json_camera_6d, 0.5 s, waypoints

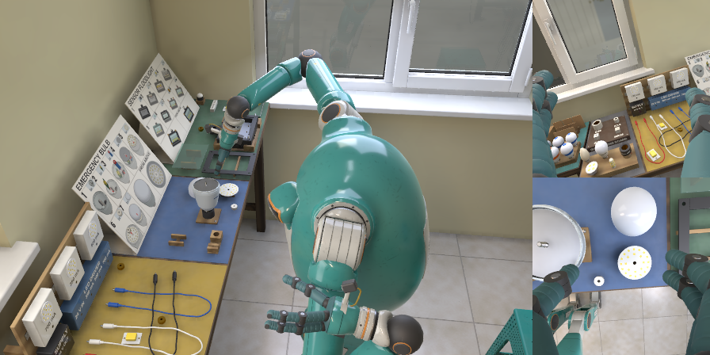R -154 -53 1819, -29 70 65, 16 -64 75, 86, tips 0 -52 146, 12 51 146, -12 51 147. L 31 234 1035, -96 -25 16, 23 -31 92, 126, tips 0 75 145, 12 -74 147, -12 -74 147. Base. Camera 1244, -2 -79 -62
{"right": {"position": [-0.154, -0.053, 1.819], "rotation": [-0.946, -0.317, -0.073, 0.156, -0.638, 0.754], "gripper": 0.086, "thumb": [0.000, -0.052, 0.146], "index": [0.012, 0.051, 0.146], "middle": [-0.012, 0.051, 0.147]}, "left": {"position": [0.031, 0.234, 1.035], "rotation": [0.179, -0.917, -0.358, 0.231, -0.314, 0.921], "gripper": 0.126, "thumb": [0.000, 0.075, 0.145], "index": [0.012, -0.074, 0.147], "middle": [-0.012, -0.074, 0.147]}, "base": [0.000, 0.000, 0.000]}

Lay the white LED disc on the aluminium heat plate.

{"right": {"position": [-0.137, -0.007, 1.894], "rotation": [-0.988, -0.131, 0.083, 0.148, -0.635, 0.758], "gripper": 0.086, "thumb": [0.000, -0.051, 0.146], "index": [0.012, 0.051, 0.147], "middle": [-0.012, 0.051, 0.147]}, "left": {"position": [0.030, 0.235, 1.035], "rotation": [0.177, -0.917, -0.358, 0.231, -0.314, 0.921], "gripper": 0.126, "thumb": [0.000, 0.075, 0.145], "index": [0.012, -0.074, 0.147], "middle": [-0.012, -0.074, 0.147]}, "base": [0.000, 0.000, 0.000]}
